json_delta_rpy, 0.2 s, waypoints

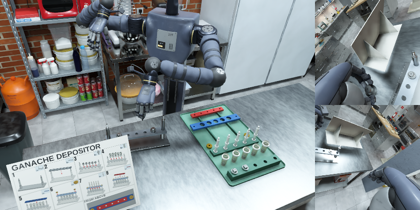R 379 -270 402, 0 0 -100, 100 0 0, 96, tips 15 -12 123, 21 106 124, 4 106 125, -13 107 122, -28 104 102. L 623 93 234, -1 0 -100, -99 -12 1, 21, tips 15 -28 124, 24 -64 126, 5 -64 125, -10 -43 56, -22 -42 51. Base. Camera 1364 475 914, -74 -31 -60, -40 92 2

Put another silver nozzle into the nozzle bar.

{"right": {"position": {"x": -0.1, "y": 0.0, "z": 0.2}, "rotation": {"roll": 0.1, "pitch": 0.0, "yaw": 0.0}, "thumb": {"thumb_x": 0.0, "thumb_y": 0.1, "thumb_z": 0.0}}, "left": {"position": {"x": 8.7, "y": -49.6, "z": -9.6}, "rotation": {"roll": -0.1, "pitch": -0.2, "yaw": 0.5}, "grip": 0.07, "thumb": {"thumb_x": 1.9, "thumb_y": -14.4, "thumb_z": -4.1}, "index": {"index_x": -1.2, "index_y": 8.7, "index_z": -2.1}, "middle": {"middle_x": 0.0, "middle_y": 5.5, "middle_z": -1.9}, "ring": {"ring_x": 0.3, "ring_y": 0.4, "ring_z": 0.0}, "little": {"little_x": 0.4, "little_y": 0.0, "little_z": 0.0}}}
